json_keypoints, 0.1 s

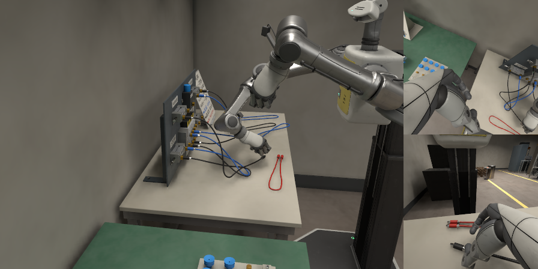R 458 -17 52, -23 -51 -83, -91 42 0, 12, tips 16 31 122, 18 71 124, 7 47 80, -11 44 71. L 458 505 463, -13 -74 -66, -60 -48 64, 13, tips 16 -31 122, 18 -71 123, 7 -47 80, -11 -43 71. Base. Camera 471 1555 759, 16 -91 -37, -99 -17 0
{"right": {"points": [486.2, 43.8, 152.1, 472.7, -23.7, 52.5, 443.8, -10.2, 52.4], "thumb": [16.4, 30.8, 122.0], "index": [18.1, 70.7, 123.9], "middle": [6.7, 47.1, 80.3], "ring": [-10.7, 43.6, 71.2]}, "left": {"points": [473.2, 593.2, 542.3, 448.2, 497.1, 472.9, 467.7, 512.6, 452.1], "thumb": [16.4, -30.5, 122.2], "index": [18.0, -71.2, 123.5], "middle": [6.9, -47.3, 80.1], "ring": [-10.8, -43.3, 71.1]}, "base": [0.0, 0.0, 0.000]}

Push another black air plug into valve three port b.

{"right": {"points": [480.9, 29.7, 135.2, 466.6, -37.7, 35.6, 438.0, -24.1, 35.6], "thumb": [16.6, 30.7, 122.0], "index": [17.6, 70.5, 123.0], "middle": [6.7, 47.2, 80.6], "ring": [-10.7, 43.6, 71.3]}, "left": {"points": [473.2, 593.0, 542.3, 448.3, 497.0, 472.9, 467.7, 512.4, 452.2], "thumb": [16.6, -30.1, 122.2], "index": [18.0, -71.0, 123.5], "middle": [6.9, -46.7, 80.0], "ring": [-10.7, -43.3, 71.2]}}
